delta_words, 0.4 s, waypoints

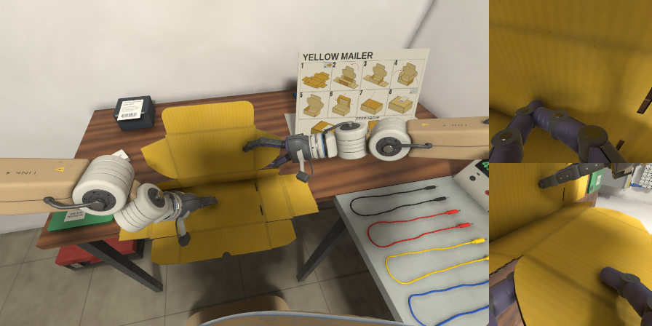R 24 422 382, -91 38 14, -40 -90 -16, 58, tips 0 -37 146, 0 37 146. L -120 538 299, 26 84 48, -90 39 -18, 0, tips 0 -27 136, 0 -36 156. Base. Camera 1407, 0 76 65, 100 0 0

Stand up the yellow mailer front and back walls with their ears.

R right 80 away 10 tipnear 8 cw 13 tipright 2 open 9t500495500i500504500 L left 3 down 13 near 2 tipnear 1 tipleft 3t500496496i500533494 B500500500
